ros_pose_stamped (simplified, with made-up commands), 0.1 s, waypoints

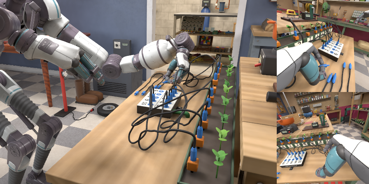R 702 -296 196, 17 62 -76, 97 -25 1, 50, tips 21 9 154, 21 106 155, 9 55 93. L 819 180 34, -44 -46 -77, -71 70 -2, 0, tips 24 -42 133, 27 -69 136, 9 -55 79. Base. Camera 1084 -857 409, -35 86 -37, 93 37 0
right_pose: {position: {x: 0.7023, y: -0.2960, z: 0.1958}, orientation: {x: -0.742, y: -0.576, z: -0.275, w: 0.207}}
right_gripper: {position: 0.0504}
right_thumb: {thumb_x: 0.0214, thumb_y: 0.0094, thumb_z: 0.1536}
right_index: {index_x: 0.0214, index_y: 0.1060, index_z: 0.1548}
right_middle: {middle_x: 0.0086, middle_y: 0.0545, middle_z: 0.0929}
left_pose: {position: {x: 0.8191, y: 0.1799, z: 0.0344}, orientation: {x: 0.361, y: -0.869, z: 0.137, w: 0.308}}
left_gripper: {position: 0.0000}
left_thumb: {thumb_x: 0.0240, thumb_y: -0.0424, thumb_z: 0.1332}
left_index: {index_x: 0.0272, index_y: -0.0687, index_z: 0.1358}
left_middle: {middle_x: 0.0086, middle_y: -0.0551, middle_z: 0.0789}
base: {forward: 0.0000, left: 0.0000, turn_left: 0.000}

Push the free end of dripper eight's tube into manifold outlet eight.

right_pose: {position: {x: 0.7020, y: -0.2964, z: 0.1955}, orientation: {x: -0.741, y: -0.578, z: -0.275, w: 0.206}}
right_gripper: {position: 0.0507}
right_thumb: {thumb_x: 0.0219, thumb_y: 0.0090, thumb_z: 0.1532}
right_middle: {middle_x: 0.0086, middle_y: 0.0546, middle_z: 0.0923}
left_pose: {position: {x: 0.8201, y: 0.1740, z: 0.0450}, orientation: {x: 0.348, y: -0.883, z: 0.139, w: 0.282}}
left_thumb: {thumb_x: 0.0252, thumb_y: -0.0476, thumb_z: 0.1315}
left_index: {index_x: 0.0283, index_y: -0.0618, index_z: 0.1326}
left_middle: {middle_x: 0.0087, middle_y: -0.0548, middle_z: 0.0791}
base: {forward: 0.0004, left: -0.0002, turn_left: 0.000}
